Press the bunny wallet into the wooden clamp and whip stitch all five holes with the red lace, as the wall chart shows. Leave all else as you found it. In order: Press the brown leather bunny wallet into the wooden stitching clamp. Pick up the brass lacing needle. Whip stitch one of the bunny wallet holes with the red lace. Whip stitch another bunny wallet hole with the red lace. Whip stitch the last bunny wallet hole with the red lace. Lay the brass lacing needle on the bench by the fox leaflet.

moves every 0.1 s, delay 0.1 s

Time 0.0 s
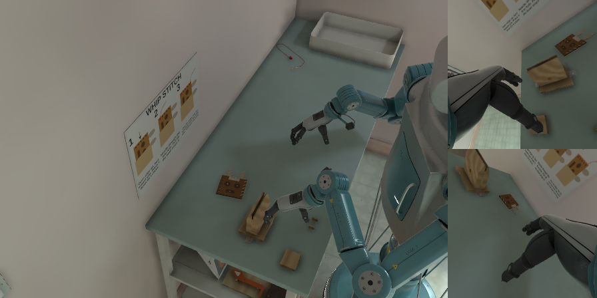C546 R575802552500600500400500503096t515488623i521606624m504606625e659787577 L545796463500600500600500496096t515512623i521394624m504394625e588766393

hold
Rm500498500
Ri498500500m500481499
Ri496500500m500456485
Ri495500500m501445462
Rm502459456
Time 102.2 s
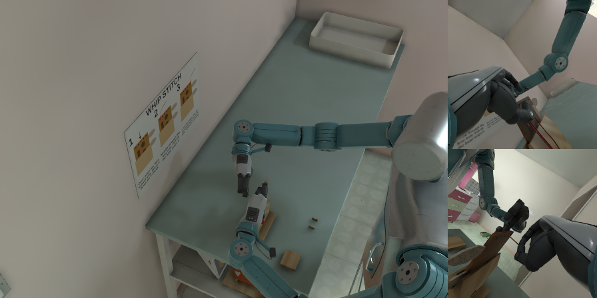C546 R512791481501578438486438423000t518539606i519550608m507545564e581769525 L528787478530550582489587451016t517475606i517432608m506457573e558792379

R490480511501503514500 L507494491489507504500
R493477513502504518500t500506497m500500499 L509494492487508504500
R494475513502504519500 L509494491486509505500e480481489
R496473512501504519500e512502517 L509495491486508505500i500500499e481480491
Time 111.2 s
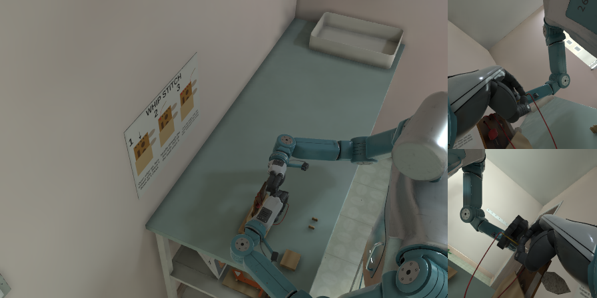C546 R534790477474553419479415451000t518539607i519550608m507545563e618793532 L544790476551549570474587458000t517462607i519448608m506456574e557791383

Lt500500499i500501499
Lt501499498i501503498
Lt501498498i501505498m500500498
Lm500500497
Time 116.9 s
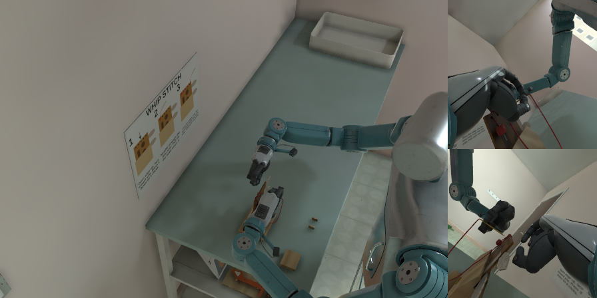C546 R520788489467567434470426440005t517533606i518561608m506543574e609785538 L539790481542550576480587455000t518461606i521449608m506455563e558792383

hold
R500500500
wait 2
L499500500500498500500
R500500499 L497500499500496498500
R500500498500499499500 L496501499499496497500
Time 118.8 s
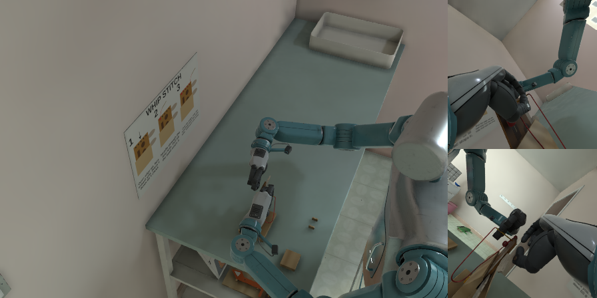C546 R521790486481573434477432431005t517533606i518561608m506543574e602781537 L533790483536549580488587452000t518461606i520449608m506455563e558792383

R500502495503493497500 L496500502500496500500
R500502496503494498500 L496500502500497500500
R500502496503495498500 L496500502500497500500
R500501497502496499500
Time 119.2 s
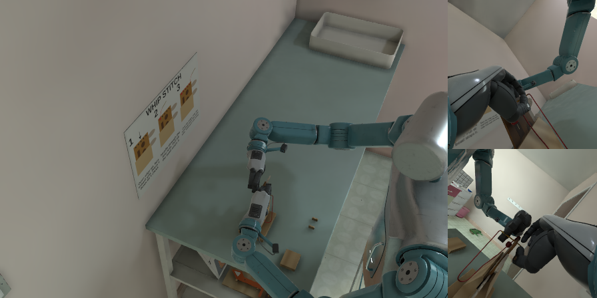C546 R521791484490576436481435426005t517533606i518561608m506543574e597778535 L531790484532549581491587452000t518461606i520449608m506455563e559792383

hold
hold
R500500500
hold
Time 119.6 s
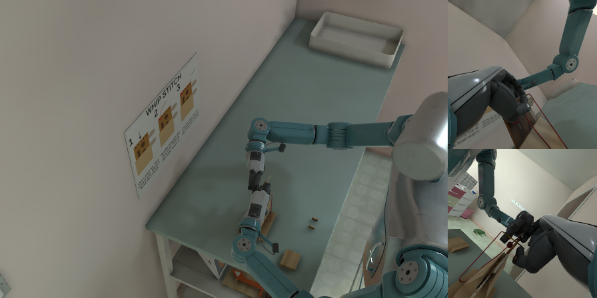C546 R521791483492577437483436425005t517533606i518561608m506543574e595777534 L531790484531549582492587451000t518461606i520449608m506455563e559792383

Rt500502500i500497500
Rt500505500i500495500
Ri500495500
Ri501495500
Ri501495500
Rt500501500i501495499
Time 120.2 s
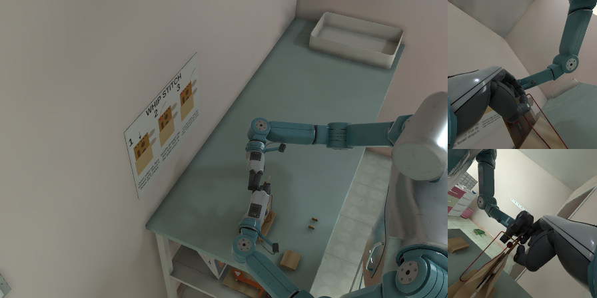C546 R521791483492577437483436425000t517537606i518556608m506543574e595777534 L531790484531549582492587451000t518461606i520449608m506455563e559792383

Rt500502500i500495499
Rt500503500i500495499
Rt500504500i499500500
Rt500501499i500498499
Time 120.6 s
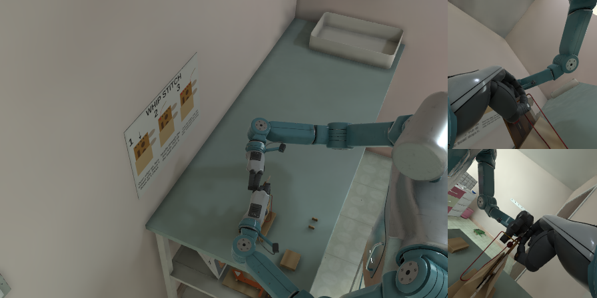C546 R521791483492577437483436425000t517539607i519552608m506543574e595777534 L531790484531549582492587451000t518461606i520449608m506455563e559792383

Rt501503498i501496498m500500499
Rt501503498i501495497m500500497 Lt501495499
hold
Rm500500497
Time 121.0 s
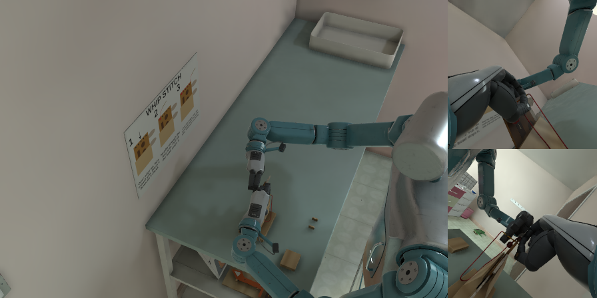C546 R521791483492577437483436425000t518539606i519551608m506543573e595777534 L531790484531549582491587451000t518461606i520449608m506455563e559792383

Rm500500497 Lt501498499i501505497m500500501
Rm500500497
Lt500499500i500502499
Lt500499500i499500500m500500499
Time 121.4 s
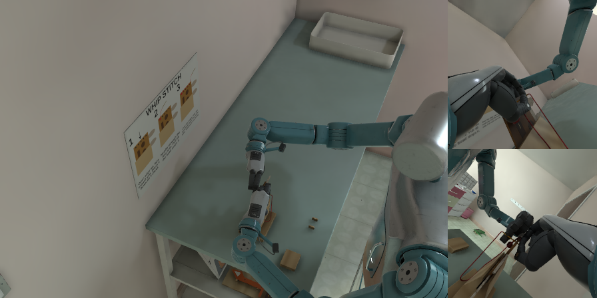C546 R521791483492577437483436425000t518539606i519551608m506543569e595777534 L531790484531549582492587451000t519461606i520449608m506455564e559792383

R500501499501500500500 Lt500501500i500499500m500500499
Lt500502500i500498500
R500501500501500499500 Lt500503500i500497500
R500501500501500499500 Lt500503500i500496500
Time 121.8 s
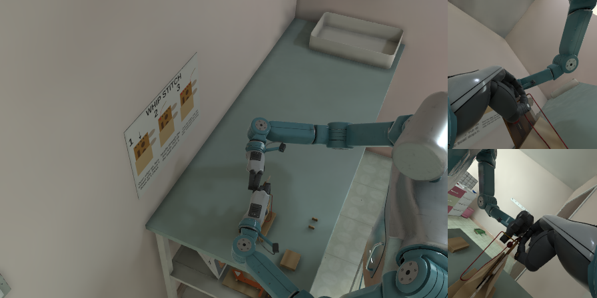C546 R521791483492578437483437424000t518540606i519551608m506543568e595777534 L531790484531549582492587451000t518462607i520448608m506455563e559792383

R499500500502500500500 Lt500508501i499490500m500501504
Lt499512501i498486500m500502507
R495500501501500500500 L499499498m500502507
R488500503 L498497495m500500506
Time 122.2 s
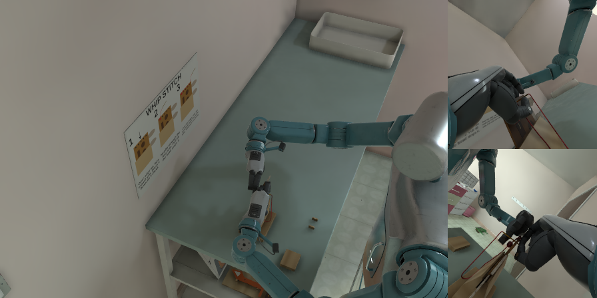C546 R521791483492579439482439423000t518539606i519551608m506543568e595777535 L531790484531549582492587451007t518469607i519438608m506457567e559792383

R481500505 L497495492t499502499m500499505
R477499506 L496494490499500500500
R478494508501501504500 L498494490497501501500
R483487509501501509500 L502494490494504503500
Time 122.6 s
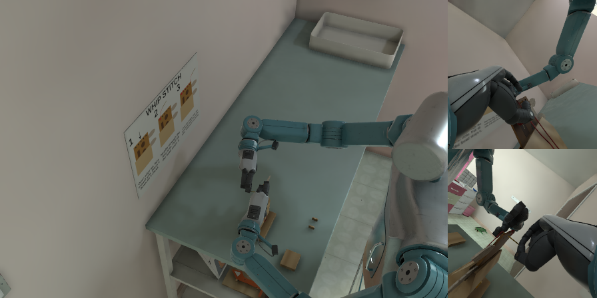C546 R514791485493579439482439423000t518539606i519551608m506543568e588773531 L530788481531549582492587451016t517475607i518432608m506457574e558792381

R489480511501502513500 L507494491490507504500
R493477511502503516500 L509493492487508505500
R495475512502504518500e509499514 L510493492486509506500
R496474511502503518500e510498513 L510494492486509506500
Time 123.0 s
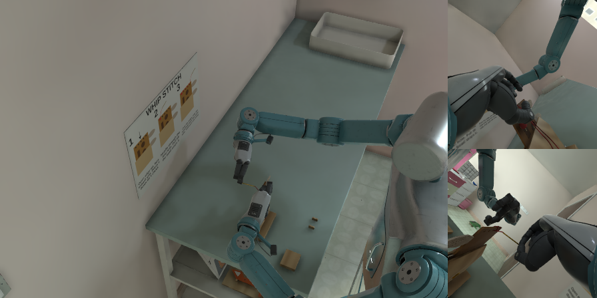C546 R508783490478578441491438422000t518539606i519551608m506543568e587770532 L532786477534561572482579441016t517475607i518432608m506456574e553788376

R498471512502503518500e509498512 L510495494488508505500
R500467512501503518500e510499512 L508497496490506504500
R502464512501503518500 L507498497492505503500
R503461512501502519500 L506498498493505502500e490488500
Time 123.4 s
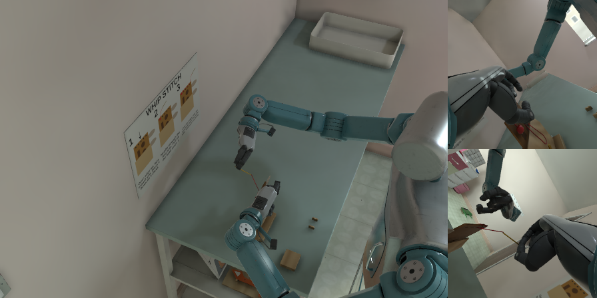C546 R506771495456571445503440420000t518539606i519551608m506543568e591769538 L536784474535575556470566431016t517475607i518432608m506456574e547781375

R504460512502502519500 L505498498493505502500
R504461511502503518500 L505498499494504503500
R503461512501503518500 L505499499494504503500
R503461512501502518500 L505499499494504502500
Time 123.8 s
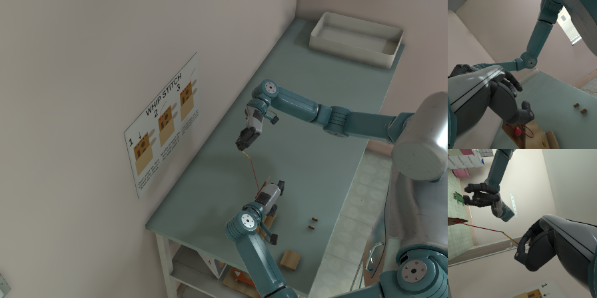C546 R507754500436558449515445418000t518539606i519551608m506543568e594768542 L538784472536581546463558427016t517475607i518432608m506456574e543777375

R504459512501503518500 L505499499494503502500
R506457512501503518500 L504499499496502502500
R508455512502503518500e501489508 L502499499498502501500
R508452513502502518500e500487508
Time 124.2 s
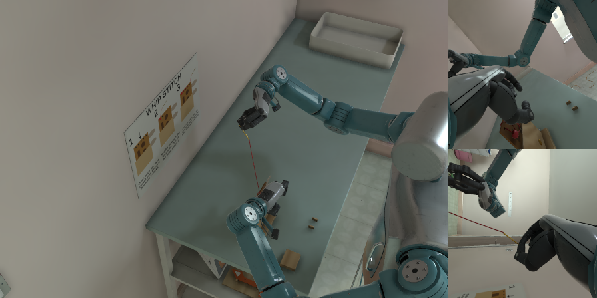C546 R508736505421540453526452416000t518539606i519551608m506543568e595765544 L540784472535586538458551425016t517475607i518432608m506456574e541774376

R509451513501502517500e498486506 L500500500
R509451513501502517500e496486504
R508456511501503516500
R506466509501502512500
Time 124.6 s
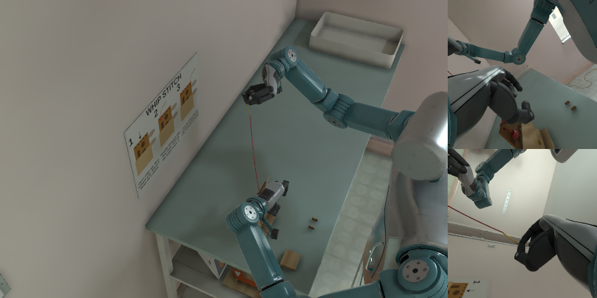C546 R512715511412520457533462414000t518539606i519551608m506543568e594759547 L540784472535586537457550425016t517475607i518432608m506456574e541774377

R504479506500501508500
hold
R500497500
hold
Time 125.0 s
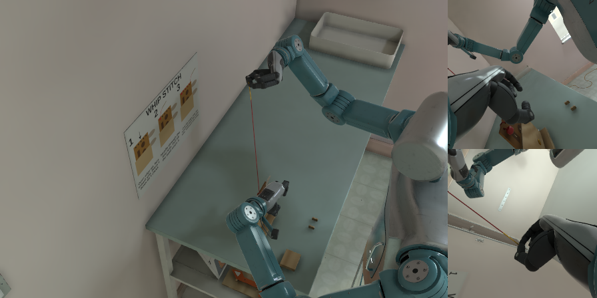C546 R513705513409509459536467413000t518539606i519551608m506543568e593757547 L540784472535586537457550425016t517475607i518432608m506456574e541774377

hold
hold
R500499501
R500497502
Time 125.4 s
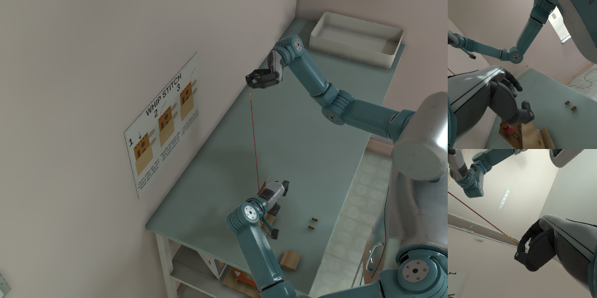C546 R513704513409509459536467413000t518539606i519551608m506543568e593757547 L540784472535586537457550425016t517475607i518432608m506456574e541774377

R499495502
R499495502
hold
hold
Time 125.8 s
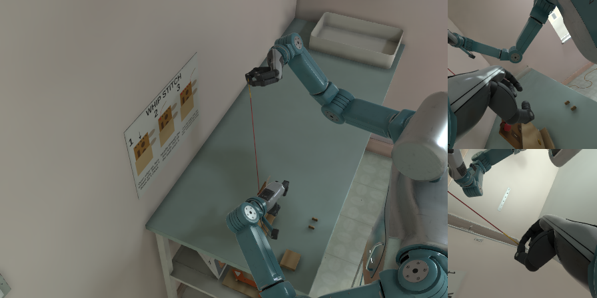C546 R513703514409509459536467413000t518539606i519551608m506543568e592755547 L540784472535586537457550425016t517475607i518432608m506456574e541774377

hold
hold
hold
R506500495500500498500
R514500488499499496500
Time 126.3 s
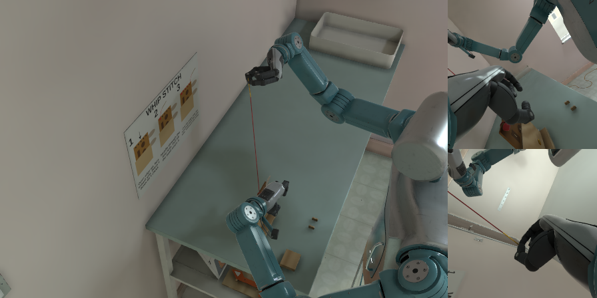C546 R513703514409510459536467413000t518539606i519551608m506543568e592755547 L540784472535586537457550425016t517475607i518432608m506456574e541774377

R525501479497498492500
R533503471495497489500
R537506466494496487500e520510510
R538510464494496486500
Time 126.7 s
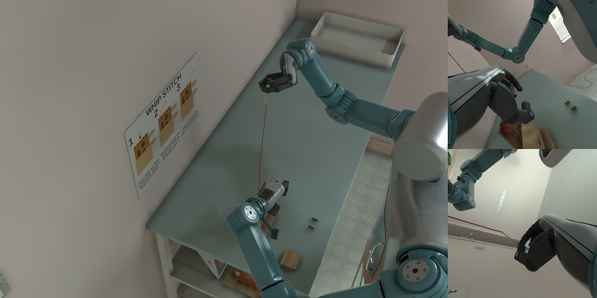C546 R524704504412518456534458416000t518539606i519551608m506543568e597758549 L540784472535586537457550425016t517475607i518432608m506456574e541774377

R537515464493496485500
R534520466493495484500
R527529473493495483500
R520538482493495483500
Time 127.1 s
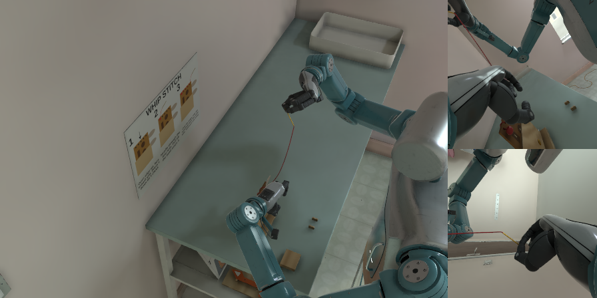C546 R539711489420532449527444422000t518539606i519551608m506543568e606762553 L540784472535586537457550425016t517475607i518432608m506456574e541774377

R512546490492495483500e526525497
R506551496492495483500e527526494
R504555499493495483500t500504497i501495497m500501498e526527492
R503556499493495484500e524526490
